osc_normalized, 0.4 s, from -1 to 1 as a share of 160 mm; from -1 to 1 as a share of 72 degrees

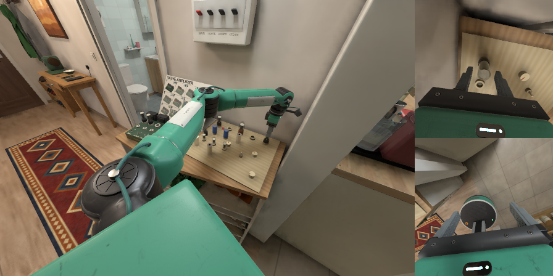R 551 -187 250, 0 0 -100, 0 -100 0, 110. L 758 335 91, 0 -1 -100, -95 -31 0, 49. Base. Head 52 40. Camera 109 67 565, 47 60 -64, 79 -62 0

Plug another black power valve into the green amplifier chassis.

[0.000, 0.000, 0.000, 0.000, 0.000, 0.000, -1.00, -0.001, 0.001, -0.160, 0.002, -0.002, -0.003, 0.12, 0.000, 0.000, 0.000, 0.000, 0.000]
